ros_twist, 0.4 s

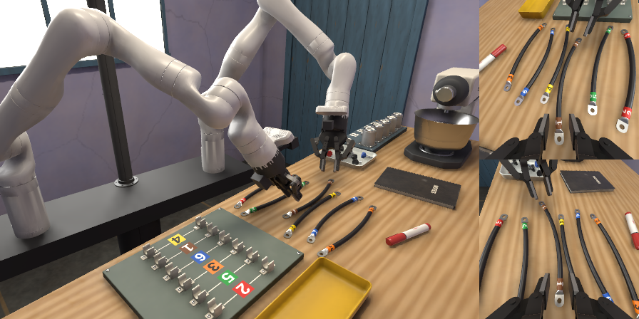R 595 205 67, 13 58 -80, 99 -5 13, 28. L 558 417 68, 31 -45 -84, -91 -40 -12, 29. Camera 1055 -333 469, -71 57 -41, 63 78 0

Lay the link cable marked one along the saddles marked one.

right_twist: {linear: {x: 0.007, y: -0.001, z: -0.043}, angular: {x: 0.00, y: 0.00, z: -0.02}}
right_gripper: {position: 0.028}
left_twist: {linear: {x: 0.007, y: 0.003, z: -0.042}, angular: {x: 0.00, y: 0.00, z: 0.00}}
left_gripper: {position: 0.029}
